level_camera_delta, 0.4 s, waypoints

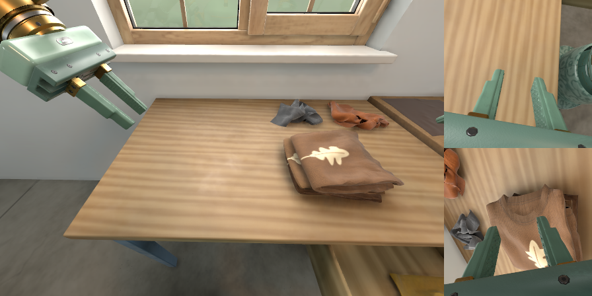R 407 165 198, 5 90 43, -7 43 -90, 45. L -154 141 219, 57 82 -7, -12 0 -99, 34. Base. Head 6 46. Camera 1130, 0 72 70, 100 0 0

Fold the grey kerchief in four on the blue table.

R500500500500500500499 L500500499500500500499 B504500529 E500499
